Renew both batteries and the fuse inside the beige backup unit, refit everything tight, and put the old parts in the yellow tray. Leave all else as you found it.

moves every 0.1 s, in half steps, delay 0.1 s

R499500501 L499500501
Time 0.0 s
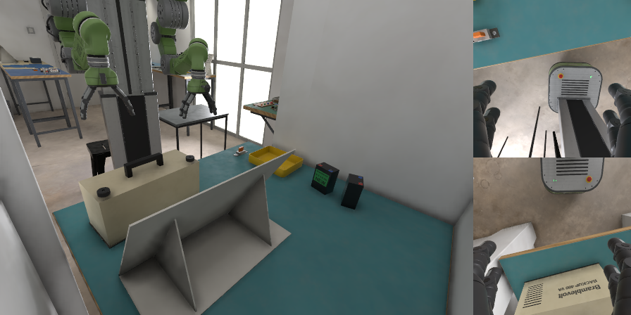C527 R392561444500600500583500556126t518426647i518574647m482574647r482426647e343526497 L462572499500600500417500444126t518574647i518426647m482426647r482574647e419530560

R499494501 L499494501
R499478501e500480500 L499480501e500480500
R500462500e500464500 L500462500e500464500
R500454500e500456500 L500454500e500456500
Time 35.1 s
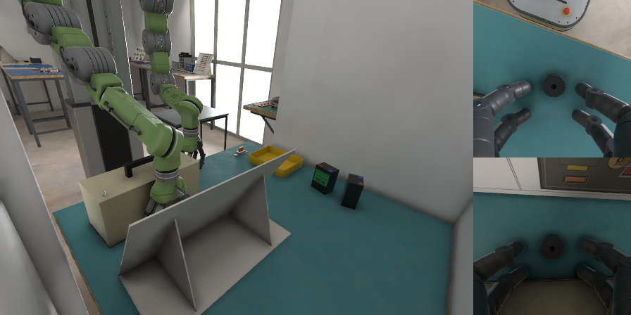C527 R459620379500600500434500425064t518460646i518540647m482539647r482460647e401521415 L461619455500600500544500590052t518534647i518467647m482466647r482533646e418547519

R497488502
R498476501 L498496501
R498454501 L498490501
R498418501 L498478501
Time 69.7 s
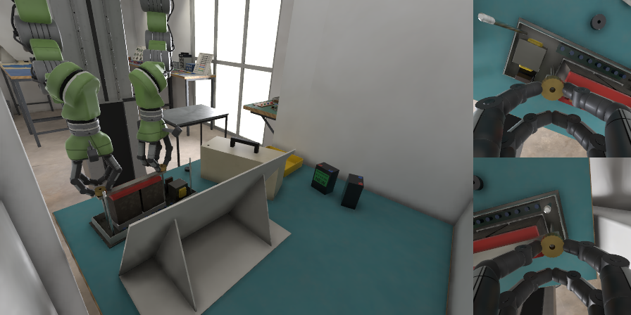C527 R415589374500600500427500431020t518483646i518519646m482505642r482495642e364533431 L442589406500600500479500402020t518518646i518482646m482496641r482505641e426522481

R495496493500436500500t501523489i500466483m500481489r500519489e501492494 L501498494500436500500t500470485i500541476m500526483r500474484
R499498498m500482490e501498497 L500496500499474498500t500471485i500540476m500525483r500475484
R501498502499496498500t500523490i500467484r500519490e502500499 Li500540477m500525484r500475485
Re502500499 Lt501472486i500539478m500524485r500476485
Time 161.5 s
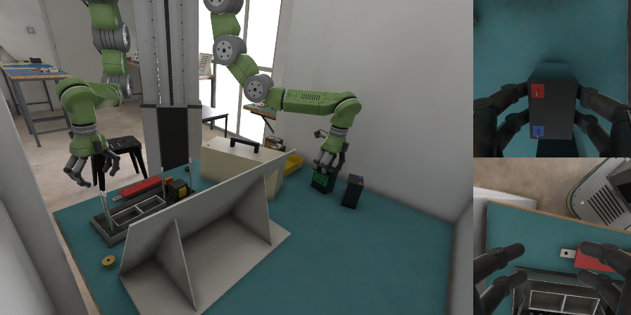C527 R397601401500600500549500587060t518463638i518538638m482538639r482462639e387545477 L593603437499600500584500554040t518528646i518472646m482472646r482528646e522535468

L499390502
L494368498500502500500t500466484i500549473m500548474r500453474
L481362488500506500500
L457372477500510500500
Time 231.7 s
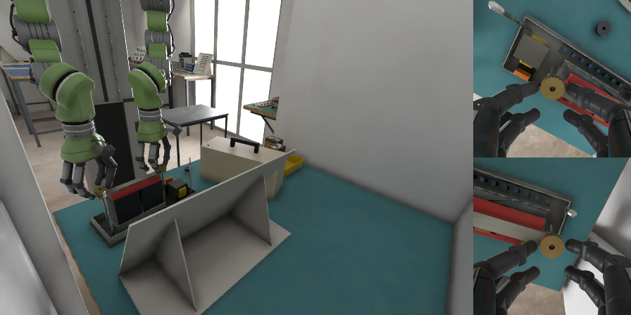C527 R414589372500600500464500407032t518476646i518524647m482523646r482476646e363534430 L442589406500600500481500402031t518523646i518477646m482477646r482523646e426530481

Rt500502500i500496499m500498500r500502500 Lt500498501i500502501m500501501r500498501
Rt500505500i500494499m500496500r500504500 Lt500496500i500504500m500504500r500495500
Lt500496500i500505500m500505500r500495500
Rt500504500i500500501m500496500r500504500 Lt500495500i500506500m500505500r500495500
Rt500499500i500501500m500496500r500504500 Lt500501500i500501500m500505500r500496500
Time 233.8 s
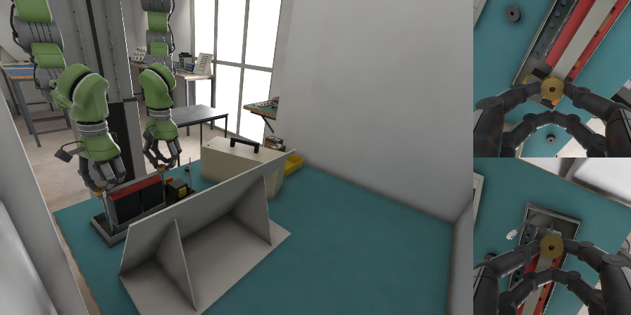C527 R420590374500600500409500542020t518482646i518518646m482504641r482495641e366538429 L448590409500600500403500525020t519518645i518482646m482495641r482505641e427527484

Rt500532483i500457473m500472481
hold
Rt500525488i500466482m500478487r500522487 Lt500475488i500537480m500524485r500476485
R495498503498494501500t500509497i500487496m500492497r500508497 L497498502500494500500t500491497i500514495m500509496r500491496
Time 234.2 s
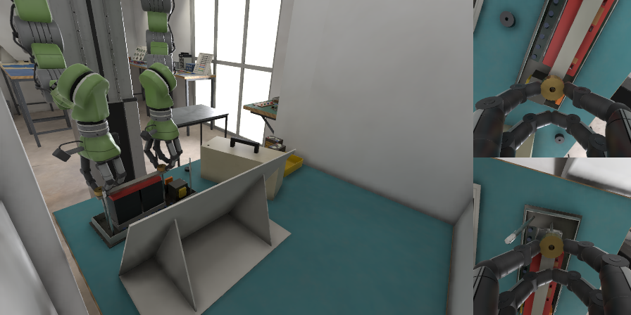C527 R420589374500600500411500546020t518482646i518518646m482504641r482495641e366538429 L448589409500600500405500530020t519518645i518482646m482495641r482505641e427526484

R495498503498482501500t501500500i500500501m500501500r500499500 L494498502500482500500t500501500i500500501m500500501r500500501
R489498505500450500500t500499500i500501500 L489498502500450500500t500501500i500499500m500499500r500501500
R485498506500416500500t500499499i500501499m500501499r500499499 L485498503500416500500t500502499i500499499m500499499r500501499
R481498504500392500500t500499499i500502499m500501499r500499499 L483500500500392500500t500502500i500499499m500499499r500501499
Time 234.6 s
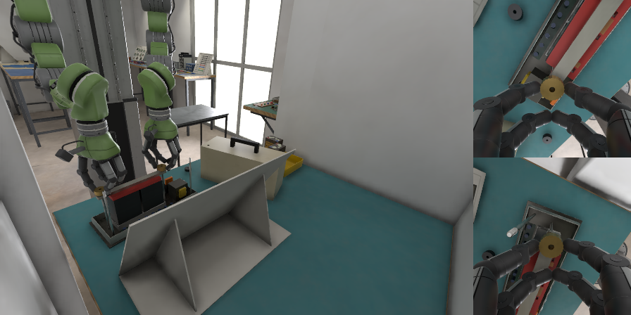C527 R419589375500600500403500524025t519479646i518520647m482507642r482493642e366538430 L447589409500600500400500506026t519520646i518479647m482493642r482507643e427527484

R481500501500380500500t500498499i500503499m500502500r500498500 L481500496500382500500t500503500i500498500m500498500r500502500
R481500496500378500500m500502500r500498500 L483500493500378500500t500502500i500498500m500498500r500502500
R483498493500378500500i500501500e496494498 L486498490500378500500t500499500
R486498490500386500500t500500501i500501501m500510503r500491503e499494496 L489498488500384500500m500493502r500507502
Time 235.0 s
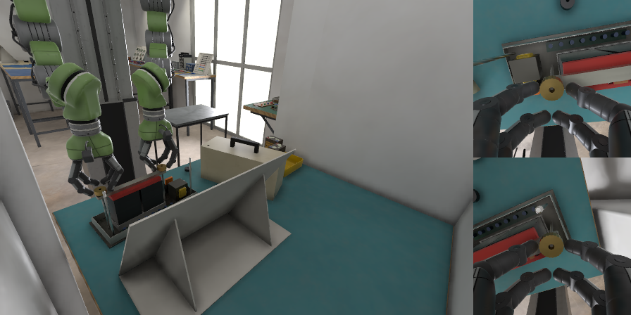C527 R415589374500600500418500443030t519477645i518523646m482509642r482491641e363536431 L443589408500600500430500429030t519523646i518477646m482491642r482509642e426529483

R490500490501400502500m500512504r500489504e503492493 L492498488497400499500t500500501m500490503r500511503
R495498493500438500500m500512504r500489504e503492493 L495498493497438499500m500489503r500511503
R497498499500476500500r500493502e502496496 L497500499500476500500t500502501m500492503r500508503
Rm500504501r500495501 Lm500494502r500505502
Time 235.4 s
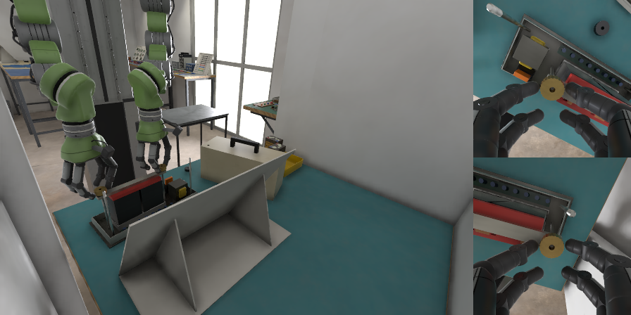C527 R414589372500600500463500407030t519477646i518523647m482520646r482480645e363535430 L442589405500600499481500402030t519523646i518477646m482481645r482519645e426531482

R499498503r500497501 Lr500503501
Rt500502500i500497500m500499501r500501501 Lt500497500i500502500m500501500r500499500
Rt500505500i500495500m500496501r500503501 Lt500495500i500504500m500504500r500496500
Ri500495500r500504500 Lt500495500i500504500
Rt500504500i500495500m500495500r500505500 Lt500499500i500504500m500504500r500496500
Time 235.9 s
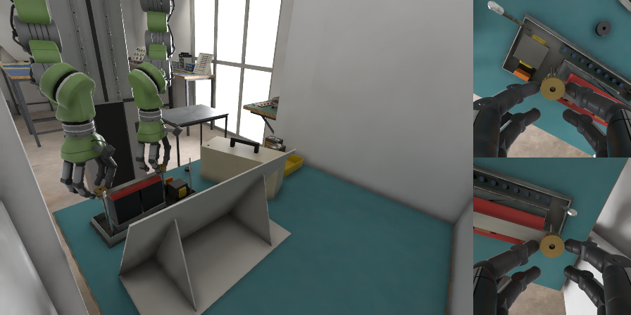C527 R413589372500600500463500407026t519479646i518521647m482521647r482478647e363535430 L442589406500600500481500402027t519521647i518478646m482479646r482521646e426531481

Rt500501499i500498499m500498499r500502499 Li500499500m500504500r500496500
Rt500515494i500478491m500479491r500521492 Lt500485494i500520492m500518493r500482493
Rt500528486i500460477m500463478r500537479 Lt500471486i500538479m500535480r500465480
Rt500536478i500450464m500456467r500544468 Lt500462477i500549466m500543468r500457467
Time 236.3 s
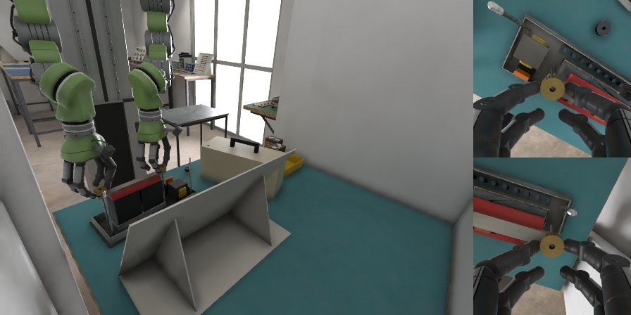C527 R413589372500600500463500407023t519481646i518520647m482514645r482485645e363535430 L442589406500600500481500402024t519520647i518480646m482486645r482513645e426531481

R501498504500506500500t500535479i500452466m500467475r500533475 L501498504500506500500t500464478i500547468m500532476r500468475
R504496509500542500500t500534481i500453469m500469478r500531478 L502496511500544500500t500466480i500546470m500530479r500469478
R507496514500584500500t500532482i500454470m500471480r500530479 L506496515500584500500t500467482i500545472m500529481r500471480
R512496514497610499500t500532483i500455471m500471481r500529480 L510496518500610500500i500544472
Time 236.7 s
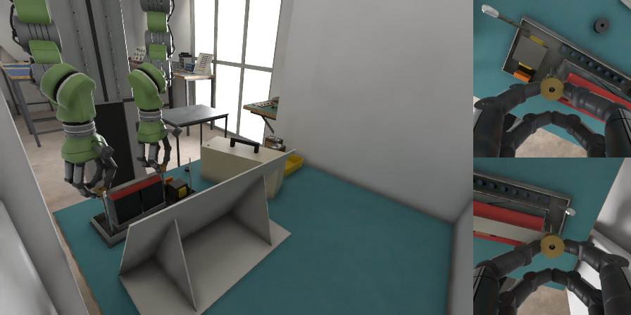C527 R414590373500600500453500412020t519483645i518518646m482504640r482495641e363535431 L442590406500600500469500405020t519517646i518481646m482495641r482505641e426531482

R515496511497620499500t500531483i500456472m500472481r500528481 L514496517500620500500t500468482i500544473m500528481r500472481
R516496509498624501500t500531484i500457473m500473482r500528482 L516496513498624501500t500469483i500543474m500527482r500472482
R518496505500624500500t500530484i500457474r500527482 L518498509497622499500
R517498500499620498500t500530485i500458475m500474483r500527483 L518496505499618498500t499470484i500542475m500526483r500473482
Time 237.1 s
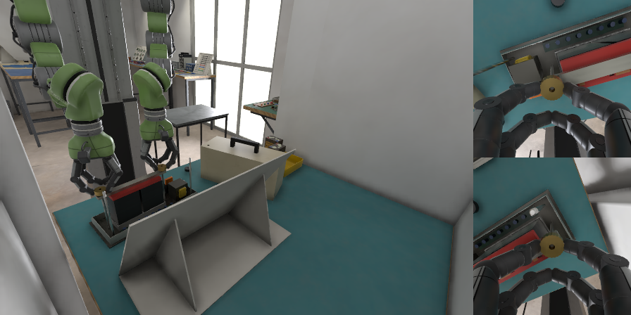C527 R417589375500600500403500475020t519482646i518518646m482504641r482495641e364537431 L445590409499600500409500458020t519517646i518481646m482495641r482505641e426529484

R513498498499606498500t500529485i500459475r500526483 L517496500499606498500i500541476r500474483
R506496498498566501500i500459476m500475484r500526484 L510496500500568500500t499470485m500525484
R500496500498526501500 L503496501t500471485i500540477r500475484
Rt500529486i500461477m500476485r500525485
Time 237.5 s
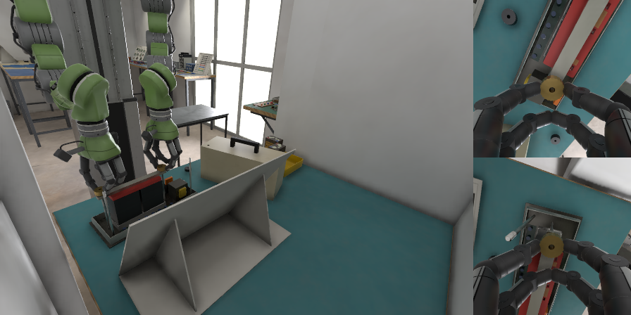C527 R420589375500600500410500544020t519482646i518518646m482504641r482494642e366538429 L448590409500600500404500528020t518518646i518481646m482495641r482505641e427527484

Li500539478m500524485
Rt500522490i500469485m500482489r500519489 Lt500478490i500531485m500519489r500481489
R497498502500494500500t500508497i500489496m500493497r500507497 L498496501499494498500t500492497i500512496m500507497r500493497
R495498503500482500500t500500499i500501500m500501500r500499500 L497496502500482500500t500501500i500500501m500499500r500501500
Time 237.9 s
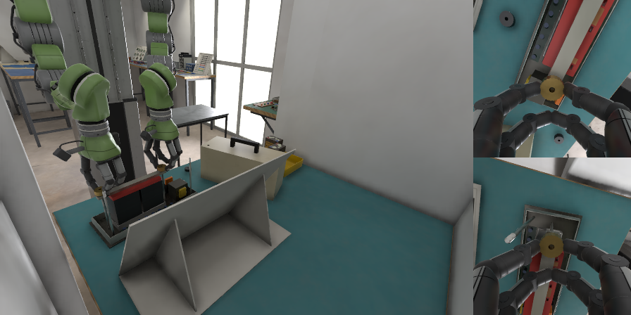C527 R420589375500600500411500546020t519482646i518518646m482504641r482494642e366538429 L448590409500600500404500529021t518518646i518481646m482495641r482505641e427527484

R489498505500450500500t500499500i500501500 L491498504500450500500t500501500i500499500
R483498504500418500500t500499500i500501500m500501500r500499500 L485498503498418501500t500501500i500499500m500499500r500501500
R481498504500392500500t500499500i500502500m500501500r500499500 L481500501500394500500t500501499i500498499m500499499r500501499
R481498501500380500500t500498500i500504500m500503500r500497500 L482500498500382500500t500503499i500497499m500497500r500503500
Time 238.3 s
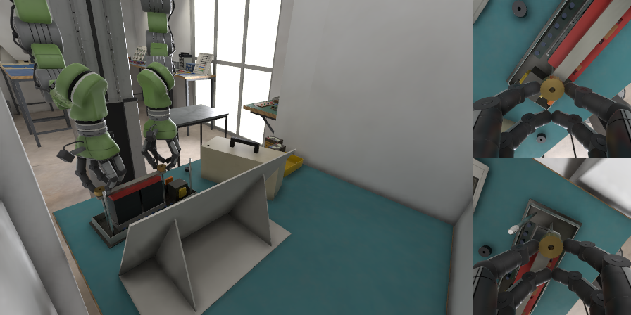C527 R418589375500600500401500515026t519478646i518520647m482506642r482492642e365538430 L447589409500600500400500497026t518521646i518479647m482493642r482507642e427528484

R481500496500378500500t500497499i500503500 L483500493500378500500t500503500i500497499
R483500493500380500500 L485498489500378500500i500498500m500496501r500504501
R486498490500384500500t500499500m500510503r500491502 L489500488500384500500t500500501i500500501m500491503r500510503
R490498490500400500500t500501501m500512504r500490503 L492498488500398500500m500489504r500511504
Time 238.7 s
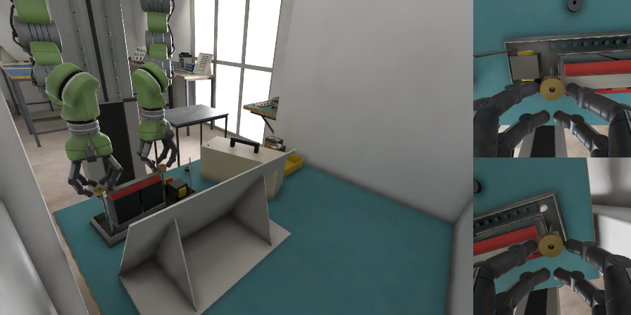C527 R415589374500600500425500434031t519476646i518523647m482509642r482490642e363536431 L443589408500600500438500422032t518523646i518476646m482490642r482510642e426530483

R495498493500438500500m500511504r500490503 L495500493500438500500m500490503r500510503
Rm500507502r500493502 L497498499498476501500m500493502r500506502
R499498503498496501500m500504501 Lt500501500r500504501
hold
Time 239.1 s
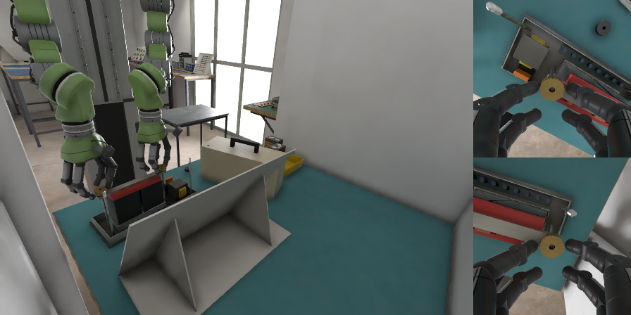C527 R413589372500600500463500407031t519477647i518523647m482521646r482479646e363534430 L442589405500600500481500402031t518523647i518476647m482479646r482521646e426531481

R499498503500500500500m500502500
Rr500499501
Rt500505500i500495500m500495500r500504501 Lt500495500i500505500m500504500r500495500
Rm500496500
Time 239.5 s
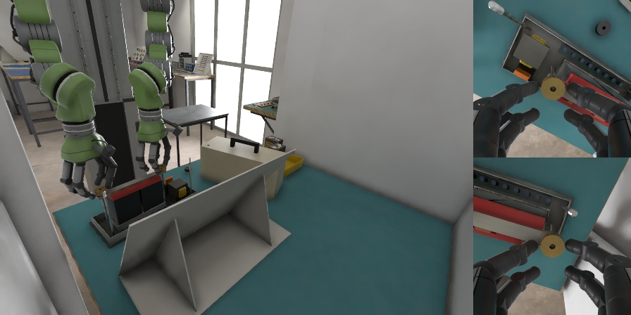C527 R413589372500600500464500407031t519477647i518523647m482523646r482477646e363534430 L442589406500600500481500402031t518524647i518476647m482477646r482523646e426531481

Rt500505500i500495500m500496500r500505500 Lt500495500i500505500m500504500
Rt500501500i500500499m500495500r500505500 Lt500499500i500501500m500504500r500496500
Rt500508497i500488496m500490497r500511496 Lt500498499i500502499m500500501r500499500
Rt500523490i500468485m500471486r500530485 Lt500484494i500522491m500519492r500480492
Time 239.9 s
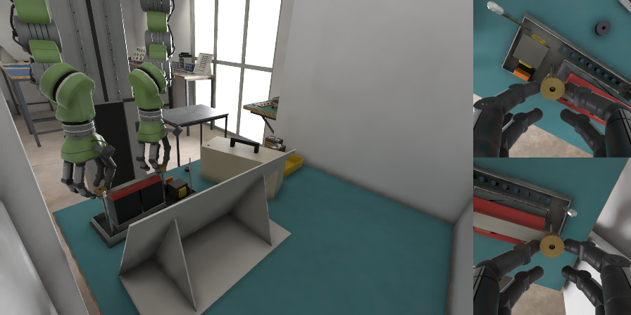C527 R413589372500600500464500407025t519480647i518521647m482519646r482482647e363534430 L442589406499600500481500402025t518520647i518479647m482481646r482518646e426531481

Rt500534481i500453471m500459472r500542471 Lt500470485i500540477m500537478r500463478
Rt500534480i500454469m500467476r500533476 Lt500462477i500550464m500545466r500456466
R502498506500524500500t500532482i500456473m500472481r500528481 L502498506499524498500t500465479i500547468m500532477r500469476
R505496511500566500500t499530484i500459476m500475484r500525484 L506498513499566498500t500467481i500546471m500529480r500471480
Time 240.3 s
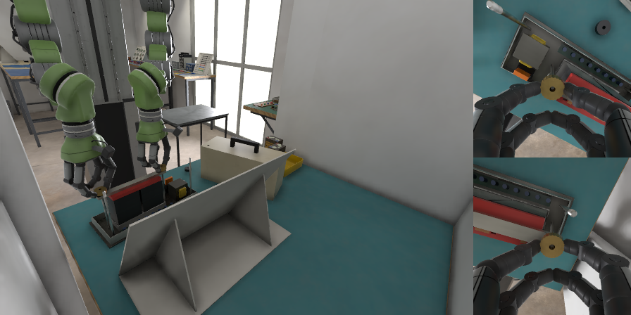C527 R413590372500600500464500407020t519482646i518518646m482505641r482496641e363534430 L442589406499600500481500402020t518518646i518481646m482495641r482504641e426531481

R509496513498600501500t500528486i500461478m500476486r500523486 L509498516500598500500t500468483i500544473m500528482r500472482
R512498514498616501500i500462479m500477487r500522487 L512498518500614500500t501469483r500473482
R515498511497622499500t500527487i500462480m500478487 L516498516499622498500t501469484i500543474m500527483r500473482
R517498507499624498500i500463481m500479488r500521488 L518498512499624498500t500470484i500542475m500526483r500474483
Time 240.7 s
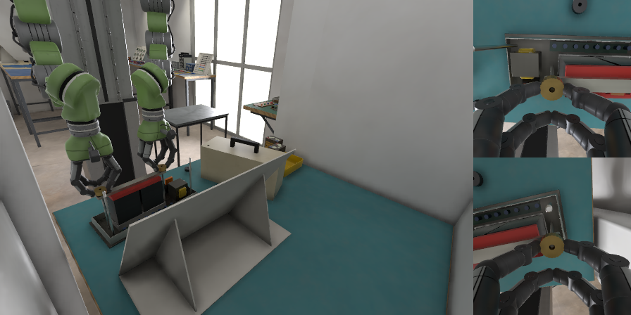C527 R415590374499600500416500445020t519482646i518518646m482506642r482496641e364536431 L443590408499600500428500431020t518518646i518481646m482495641r482504641e426530483

R517498503499622498500t500526488i500465482r500520489 L519498506499622498500t500470485i500542476m500526484
R516498499500616500500t500525488m500481489r500519489 L518498502500616500500t500471485i500541476m500525484r500475484
R511498498500588500500t500524489i500467484m500482490r500518490 L514498500500588500500i500541477m500525485r500476485
R504498499500544500500t500523490i500469485m500483491r500517491 L507498500500544500500t500472486i500540477m500524485
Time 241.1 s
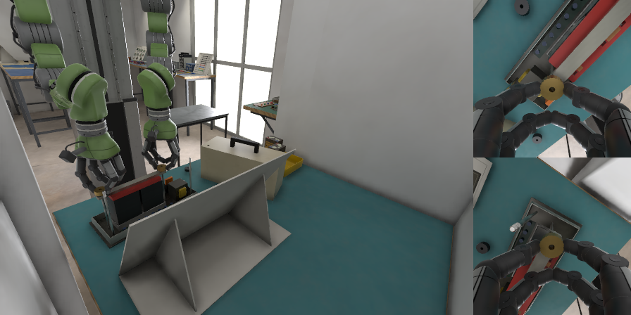C527 R419590375500600500404500528020t518482646i518518646m482506642r482495642e366538430 L447590410500600500401500511020t519518646i518481646m482495641r482504641e427528484

Rm500484492r500516492
R497498502500502500500t500522490i500470486
Ri500471486m500485492r500515492 Li500539478m500523486r500477486
Rt501521491i500472488m500486493r500514493
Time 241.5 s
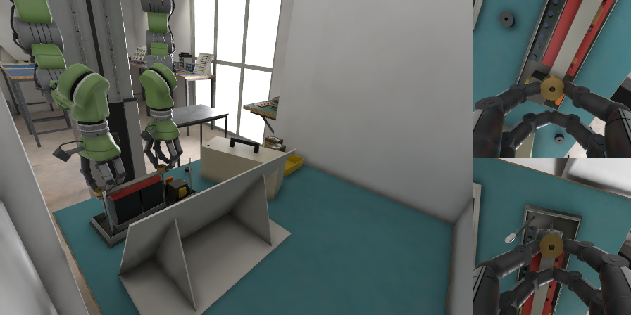C527 R420589374500600500411500546020t518481647i518518646m482506642r482495642e366538429 L448590409500600500405500530020t519518646i518481646m482495641r482504641e427527484

R497498502500496500500t500511496i500485495m500493497r500507497 L498498501499496498500t500485495i500521492m500512494r500488494
R495498503500490500500t500499500i500499500m500499500r500501500 L497498502499490498500t500499500i500501500m500501500r500499500
R491498504498468501500i500501500m500501500r500499500 L494498502500468500500t500501500i500499500m500499500r500501500
R486498505498434501500t500499500i500502500m500501500r500499500 L487498502500434500500t500501500i500499500m500499500r500501500
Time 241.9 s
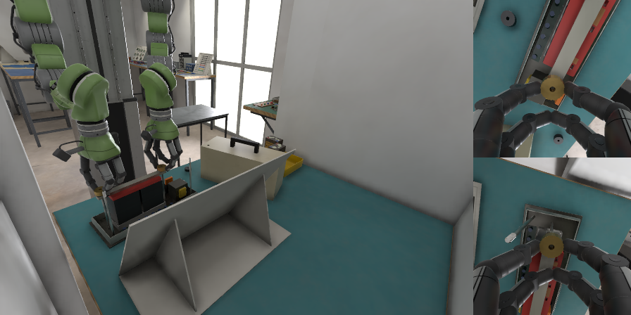C527 R420589375500600500410500543022t518480647i518519647m482507643r482495643e366538429 L448589409500600500404500527022t519519647i518481647m482494642r482505642e427527484

R483500504500404500500t500500499m500502499r500498499 L483498500500402500500t500501499i500499499m500499499r500501499
R482500503503386501500t500499500i500502500m500502500r500498500 L482500498500386500500t500502499i500498499m500498499r500502499
R482500498500380500500t500496500i500504500m500510502r500489502 L482500495500380500500t500503500i500497500m500497500r500503500
R482498495500376500500t500496500i500503500m500512503r500487503 L483498493500376500500t500503500
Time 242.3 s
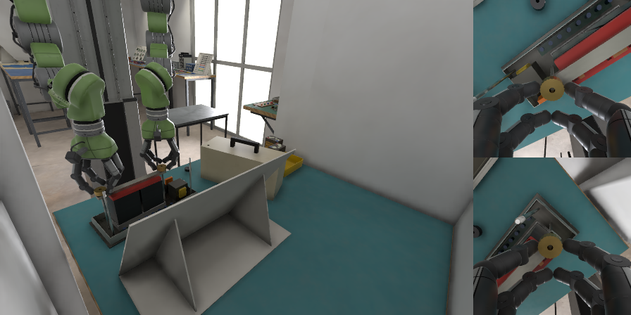C527 R417590375500600500401500483027t518478647i518521647m482509643r482493642e364537431 L445589409500600500406500466027t519521646i518478646m482492642r482507642e426529484

R484498491500382500500t500498500m500511503r500487503 L486498490500382500500t500501500i500499500m500493502r500508502
R488498489500390500500t500501500m500507502r500492502 L491498487498390501500m500490503r500511503
R493498490500418500500m500504501r500495501 L496500491498418501500m500490503r500511503
R496498498500458500500 L498498497500458500500m500492503r500508503
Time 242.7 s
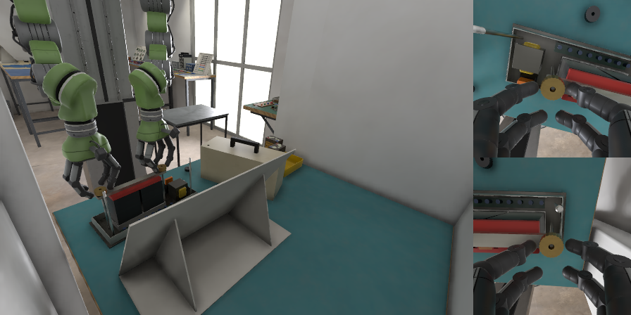C527 R414589373500600500447500415033t518475647i518524647m482521646r482479646e363535431 L442589406500600500463500407031t519524646i518476646m482485643r482514643e426531482

L498498501m500495502r500505502
R499498503
Li500500501m500498501r500502501
hold
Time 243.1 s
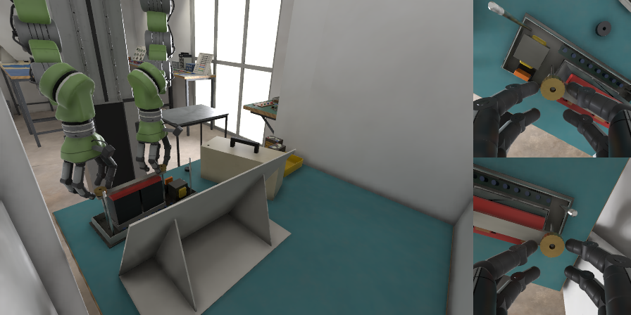C527 R413589372500600500464500407031t518476647i518524647m482523646r482477646e363534431 L442589406500600500481500402031t519524646i518476646m482478646r482522646e426531481

hold
L501500502
hold
hold
hold
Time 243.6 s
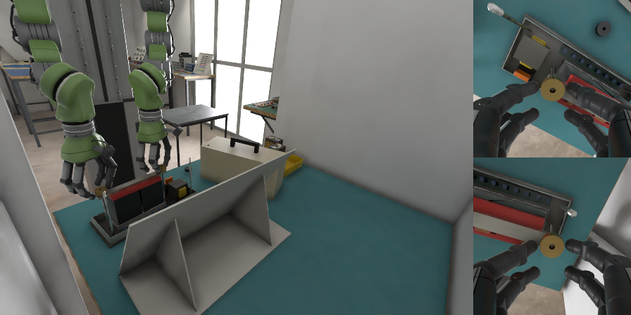C527 R413589372500600500464500407031t518476647i518524647m482523646r482477646e363534431 L442590406500600500481500402031t519524646i518476647m482476647r482523647e426531481

Rt500506500i500494500m500496501r500504501 Lt500496501i500506500m500505500r500495500
hold
Rt500506499m500495500r500504500 Lt500496501i500506500m500506500r500494500
Rt500501500i500499500m500495500r500505500 Lt500499499i500502499m500501499r500498499
Rt500515494i500478491m500480492r500520492 Lt499485493i500522490m500520491r500480491
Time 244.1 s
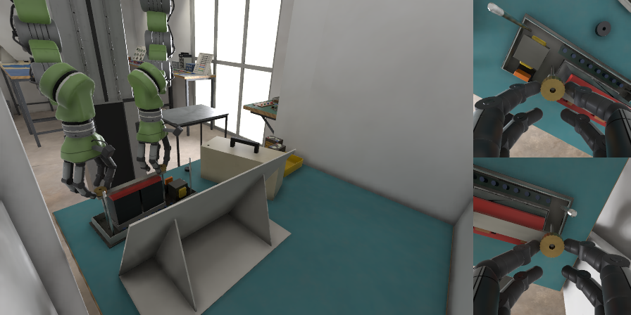C527 R413589372500600500464500407024t518480647i518521647m482519647r482481647e363534431 L442589406500600500481500402025t519521647i518480648m482482647r482518647e426531481

Rt500528486i500461478m500464479r500536480 Lt499471486i500540477m500537479r500464479
Rt500535480i500453469m500460471r500540472 Lt500463479i500549466m500543469r500457469
R499498503t500530483i500458474m500474482r500526482 L499498503t500464478i500549465m500533475r500467475
R502498506500524500500t500529485i500459476m500476485r500524485 L500498507500524500500t501464479i500549466m500532476r500467476e501492504
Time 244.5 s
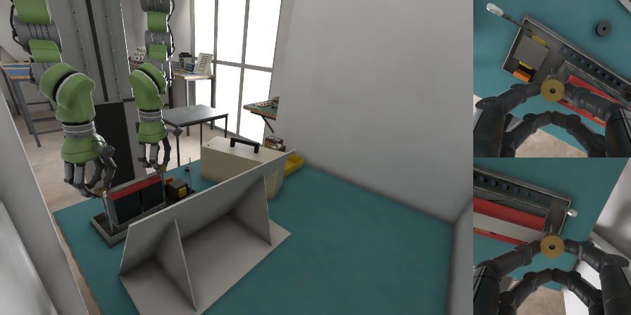C527 R413590372500600500464500407020t518482646i518519646m482504641r482495641e363534431 L442590406500600500481500402020t518518646i518482646m482495640r482505640e426531481

R505498511500566500500t500528486i500461478m500477487r500523487e503514501 L504498512500564500500t500466480i500547468m500531478r500469478e501490502
R509496513498600501500 L507498517500598500500t500466481i500547469m500531479r500470479e501488512
R512496514498616501500m500478487r500522487 L512496518497616499500
R515498511500622500500t501527487i500462479r500522487 L516498516500622500500t500467482i500546470m500530480r500470480
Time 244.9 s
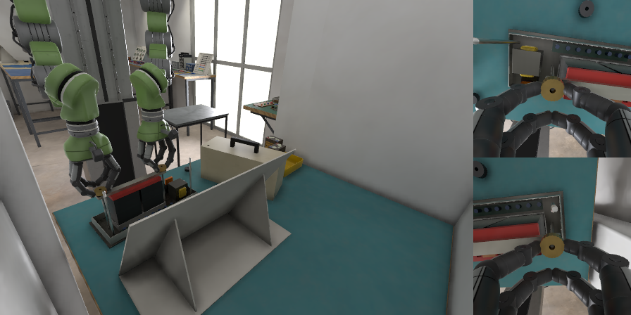C527 R415590374500600500423500436020t518482646i518519646m482505642r482495642e363536431 L443590408500600500436500423020t519518646i518482646m482495641r482505641e426530482

R517498507499624498500t501526488i500464481m500480488r500520488 L518498512500624500500t500468482i500545471m500529480r500471480
R517498503499622498500t501525489i500465482m500481489r500519489 L517498507500622500500t500468483i500544472m500528481r500472481
R516498499498616501500r500518490 L518498505499616498500t499469484i500543473m500527482r500473482
R511498498500588500500t500524489i500467483m500483490 L514498503499586498500t499470484i500543474
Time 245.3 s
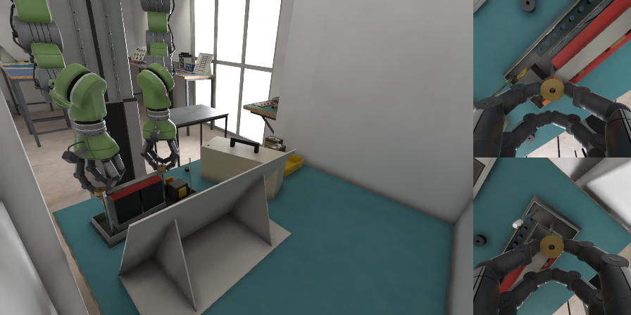C527 R419590375500600500402500518020t518482647i518518646m482505642r482495642e365538430 L447590409500600500400500501020t519518646i518482646m482495641r482505641e427527484

R504498499500546500500i500468484m500484491r500516491 L507498500500544500500t499470485i500542475m500526483r500474483
Rt500523490i500469485m500485492r500515492
R497498502t500522490i500470486 Lt500471485
Rm500486492 Lm500525484r500475484
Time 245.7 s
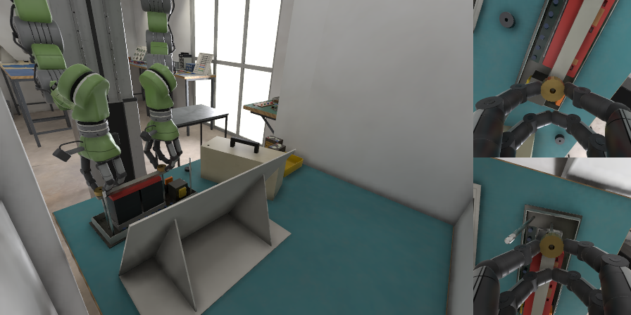C527 R420590374500600500411500546021t518481647i518518646m482505642r482494642e366538429 L448590409500600500405500530020t518518646i518482646m482495641r482505641e427526484

R497498502500496500500t500512496i500484494m500492496r500508496 L498498504500496500500t500484494i500523491m500514493r500486493
R495498503500490500500t501500500i500499500m500499500r500501500 L498498504500490500500t499500500i500501500m500501500r500499500
R492498503500468500500t500499500i500501500m500501500r500499500 L495498503500468500500t500501500i500499500m500499500r500501500
R486498505498434501500t500499500i500501500m500501500r500499500 L489498505500434500500t500501500i500499500
R483500504500404500500t500499499i500502499m500502499r500498499 L483498504500404500500t500501499i500499499m500499499r500501499
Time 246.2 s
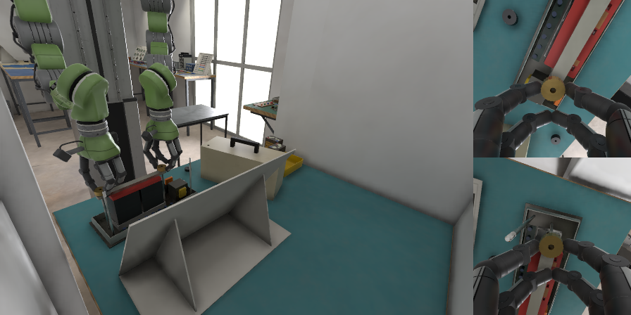C527 R420589375500600500407500537024t518479647i518520647m482506643r482493643e366538429 L448590409500600500402500520024t518521646i518480647m482493642r482507642e427526484

R481500504500386500500t500499500i500502500m500502500r500498500 L482498498499386498500t500502500i500499500m500498500r500502500
R482498498500380500500t500496499i500504500m500511502r500490502 L481498494500378500500t500503500i500497500m500497500r500503500
R482498495500378500500i500503500m500513503r500488503 L483500490500376500500
R484498491501380502500m500512504r500488504 L489500488500380500500t500501500m500494501r500506501
